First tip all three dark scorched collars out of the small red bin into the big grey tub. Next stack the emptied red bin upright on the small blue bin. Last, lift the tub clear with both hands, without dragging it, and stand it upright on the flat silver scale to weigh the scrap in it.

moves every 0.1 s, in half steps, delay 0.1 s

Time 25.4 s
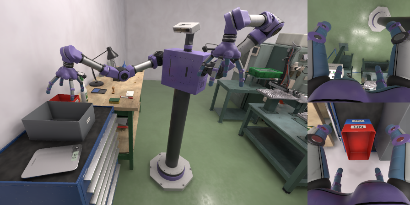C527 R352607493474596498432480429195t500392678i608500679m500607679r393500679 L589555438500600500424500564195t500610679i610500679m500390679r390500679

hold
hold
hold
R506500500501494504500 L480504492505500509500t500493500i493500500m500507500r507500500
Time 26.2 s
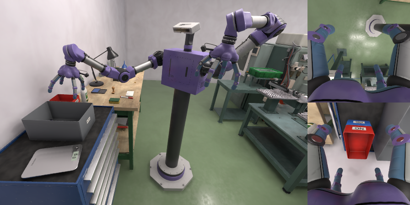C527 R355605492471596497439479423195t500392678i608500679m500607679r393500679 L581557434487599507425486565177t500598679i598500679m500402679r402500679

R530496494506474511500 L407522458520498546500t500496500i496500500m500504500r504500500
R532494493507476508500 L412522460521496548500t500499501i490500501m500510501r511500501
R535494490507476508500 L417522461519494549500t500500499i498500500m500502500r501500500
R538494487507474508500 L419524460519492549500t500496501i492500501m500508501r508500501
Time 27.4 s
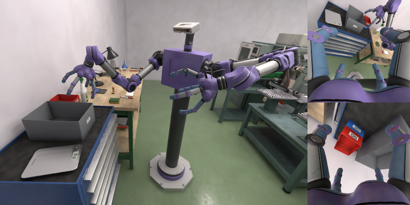C527 R378600485454588492494488401195t500392678i608500679m500607679r393500679 L532570412410537525471409531164t500592679i591500679m500408679r409500679

R542494481511478507500 L467524478518470534500
R540494480511478507500 L474522479517470532500
R537498483511478507500 L479520482519470530500
R535500484511480509500 L481518483520468527500
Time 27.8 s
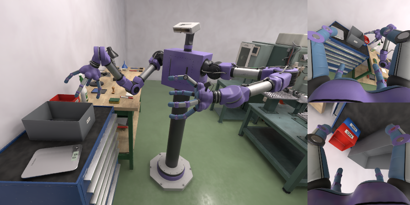C527 R387598481450586490512496401195t500392678i608500679m500607679r393500679 L525574407401511509491401514164t500592678i592500679m500408679r408500679

R534500482510480509500 L487518486520468523500
R531502481509480507500 L492518488520470521500
R526504485511482507500 L492516490521472518500
R525504485511482507500 L494516489522472514500
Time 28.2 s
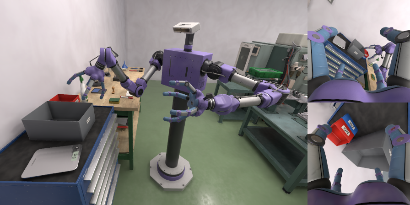C527 R394598478446584489527504404195t500392678i608500679m500607679r393500679 L522577403401493488507400499164t500592678i592500679m500408679r408500679

R523506486509484507500 L494516487521474512500
R518510485509484507500 L490516489522478509500
R516510486509484507500 L486516490523482507500
R513512487509484507500 L478518491525484506500
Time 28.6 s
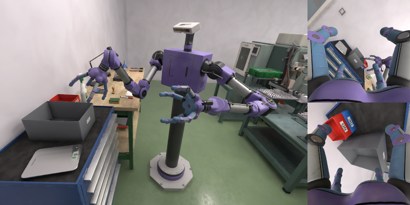C527 R399600474443582488538513408195t500392678i608500679m500607679r393500679 L522580400406487469517402487164t500592678i592500679m500408679r408500679

R509516490509484507500 L472520493523488505500
R507516489509484507500 L471518489522490503500
R505518490510484509500 L466518488522492501500
R501520491510486509500 L458520489522496501500
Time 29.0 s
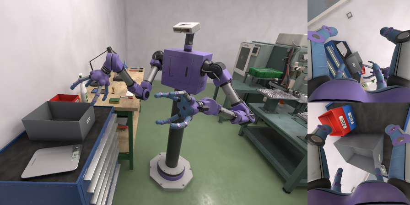C527 R401602472441579486548521415195t500392678i608500679m500607679r393500679 L517584397410490458523407472164t500592678i592500679m500408679r408500679

R499522492509486507500 L452522489520500502500
R495526493509486507500 L442522490519502500500
R492528494510486509500 L432524492520506495500
R489528493510486509500 L420524494520508495500
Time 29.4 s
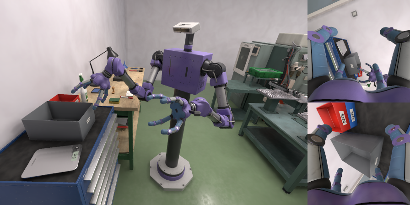C527 R400607470437577486555530422195t500392678i608500679m500607679r393500679 L507588395410495456524412460164t500592678i592500679m500408679r408500679

R487530494507486508500 L405528495519510493500
R487526498507488508500 L391530497520514491500
R492518501 L382530503519516487500
L381530505517516488500
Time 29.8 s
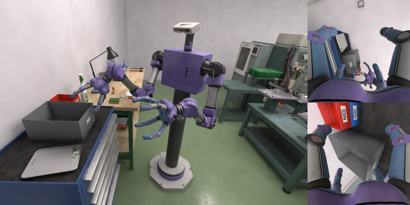C527 R398613469434574485560539430195t500392678i608500679m500607679r393500679 L487594394407505464517417446164t500592678i592500679m500408679r408500679

R500500500 L382528507514516487500
L382528509514516485500
L384528513513516483500
L385528516512516481500
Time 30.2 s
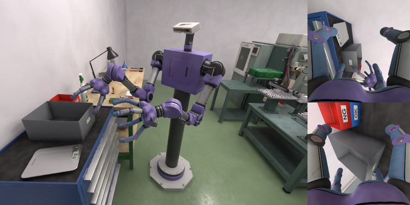C527 R397613469434573484560539430195t500392678i608500679m500607679r393500679 L461601396404517477502423436164t500592678i592500679m500408679r408500679

L386528518512516479500
L385526523510516480500
L386526527509516478500
L390526530509514476500
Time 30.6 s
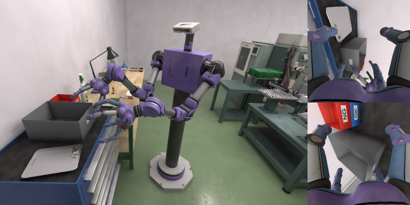C527 R397613469434573484560539430195t500392678i608500679m500607679r393500679 L436607401405531491484430431164t500592678i592500679m500408679r408500679

L397524533509512476500
L407520536509510476500
L429516533505506479500
R500500500500498500500 L449512524503504484500
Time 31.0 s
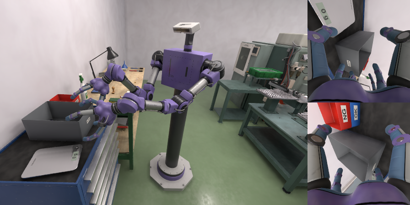C527 R397613469434573484560539430195t500392678i608500679m500607679r393500679 L414612409411546504465439429164t500592678i592500679m500408679r408500679

R500500500 L474510511
hold
L502502495499498498500
hold
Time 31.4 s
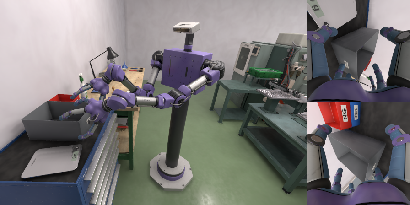C527 R397613469434573484560539431195t500392678i608500679m500607679r393500679 L407614413415552507459442429164t500592678i592500679m500408679r408500679

L501500497
R500504500 L499506498
R496514499 L494514500
R493524498 L485522501
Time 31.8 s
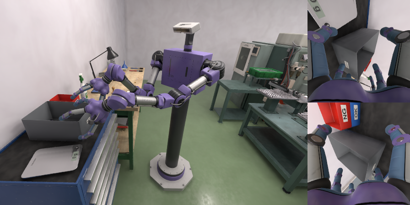C527 R397614469434573484560539431195t500392678i608500679m500607679r393500679 L407614413415553506459443429164t500592678i592500679m500408679r408500679

R489532498 L479528501
R489532498 L479530501
R487528498 L479528501
R489522498 L482520502
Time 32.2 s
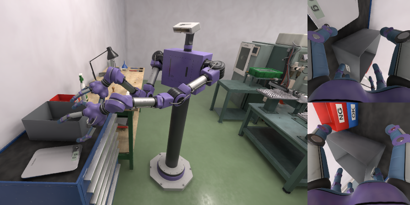C527 R395620468434573484560539431195t500392678i608500679m500607679r393500679 L403620413415553506459443429164t500592678i592500679m500408679r408500679

R493514498 L488512502
R495508498 L494506500
R497502499
hold
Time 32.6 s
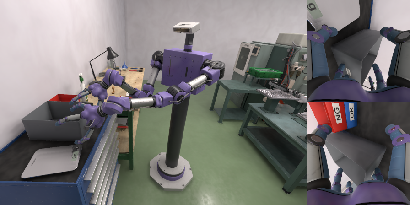C527 R394623468434573484560539431195t500392678i608500679m500607679r393500679 L401623413415553506459443429164t500592678i592500679m500408679r408500679

hold
hold
Rt500503500r503500500
Rt500515505r516500505
Rt500525507r516500504
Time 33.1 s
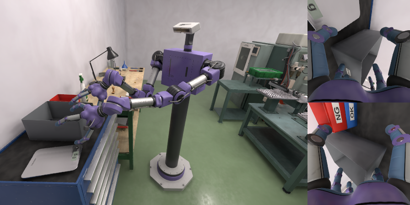C527 R394623468434573484560539431194t500394679i608500679m500607679r395500679 L401623413415553506459443429165t500592678i592500679m500408679r408500679

Rt500525506r514500504
Rt500526504r517500503 Lm500501500
Rt500526502r517500502 Lm500501501
Rt500523501r517500501
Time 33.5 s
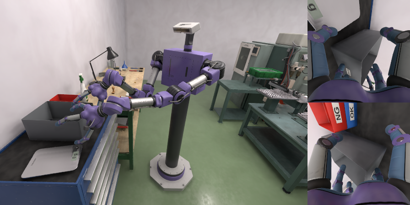C527 R394623468434573484560539431160t500428687i608500679m500607679r416500684 L401623413415553506459443429164t500592678i592500679m500408679r408500679

Rt500520500r515500501
Rt500517500r512500501
Rt500516499r511500501 Lm500501500
Rt500516498r512500500
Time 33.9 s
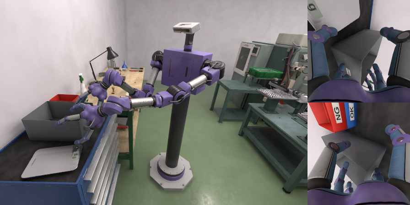C527 R394623468434573484560539431133t500455687i608500679m500607679r434500686 L401623413416553506459443429164t500592678i592500679m500408679r408500679

Rt500517497r512500500
Rt500517496r512500500
Rt500518495r511500500 Lt500475502r516500502
Rt500516495r511500499 Lt500476502
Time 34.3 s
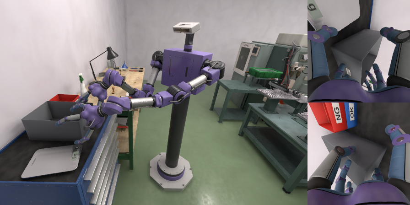C527 R394623468434573484560539431111t500477683i608500679m500607679r448500686 L401623413415553506459443429163t500591679i592500679m500408679r409500679

Rr512500499 Lt500497505r506500503
Rt500505498r512500498 Lt500496506r506500503
Rt500506497r512500498 Lt500496505r506500503
Rt500507497r512500497 Lt500489503r507500503
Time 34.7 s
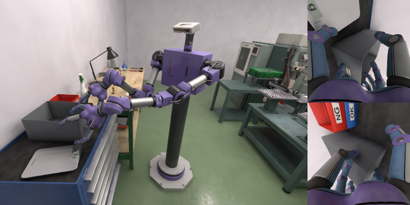C527 R393623468434573484560539431099t500489679i608500679m500607679r463500684 L401623413415553506459443429145t500574686i592500679m500409679r422500683

Rt500506497r512500497 Lt500486502r508500502
Rt500503499r511500497 Lt500484501r509500502
Rt500498501r511500497 Lt500482500r511500501
Rt500494503r511500497 Lt500482499r511500501
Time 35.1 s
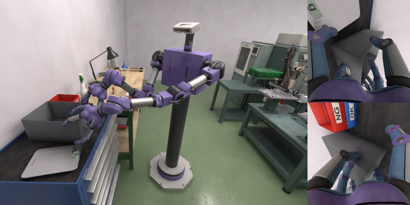C527 R393623468434573484560539431093t500494677i608500679m500607679r477500681 L401623413415553506459443429127t500555688i592500679m500409679r432500686

Rt500490503r511499496 Lt500481498r512500500
Rt500489504r511499496 Lt500481497r512500500
Rr508499496 Lt500481496r512500500
Rt500501500 Lt500481495r511500499
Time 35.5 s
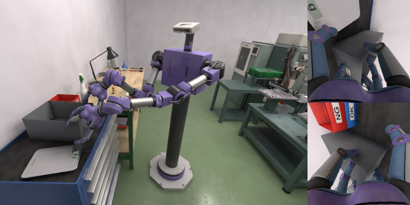C527 R394623468434573484561539431105t500483681i608500679m501607679r486500678 L401623413415553506459443429102t500531685i592500679m500409679r447500686

Rt500510496r504500498 Lt500482494r512500499
Rt500516493 Lr512500498
Rt500519491 Lt500491496r511500498
Rt500519490r503498499 Lt500488494r511500498
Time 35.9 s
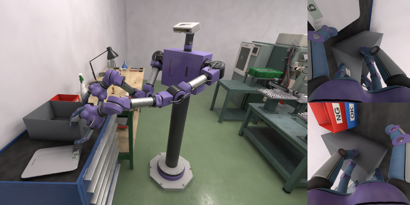C527 R393623468434573484560539431103t500487680i608500679m501609678r488502678 L401623413415553506459443429087t500514681i592500679m500407679r461500685

Rt500520489m500497501r502496499 Lt500485492r511500498
Rt500519489m500495502 L498502505t500483490r511500497
Rt500517489r501494499 Lt500483490r511500497
Lt500484490r511500497
